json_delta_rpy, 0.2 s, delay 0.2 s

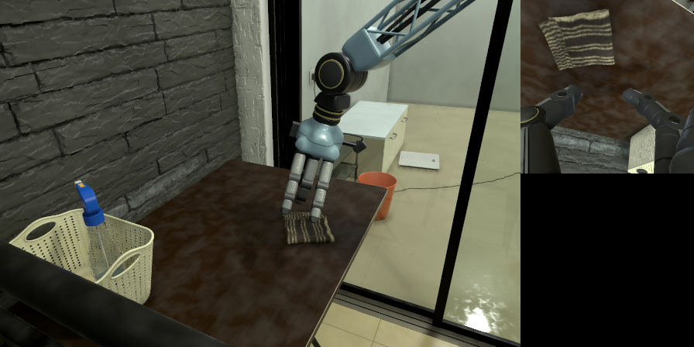R 946 -152 884, 27 8 -96, -34 94 -2, 57, tips 0 -48 176, 30 124 157, 0 32 178, -30 125 157. Camera 632 565 1299, 46 -78 -43, -87 -49 -5

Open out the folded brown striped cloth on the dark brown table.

{"arm": {"position": {"x": -18.0, "y": -33.7, "z": -15.8}, "rotation": {"roll": -1.0, "pitch": 3.3, "yaw": 1.0}, "grip": 0.25, "thumb": {"thumb_x": 0.0, "thumb_y": 0.2, "thumb_z": -1.4}, "middle": {"middle_x": 0.0, "middle_y": -9.4, "middle_z": -2.6}, "ring": {"ring_x": 0.0, "ring_y": -1.5, "ring_z": 1.8}}}
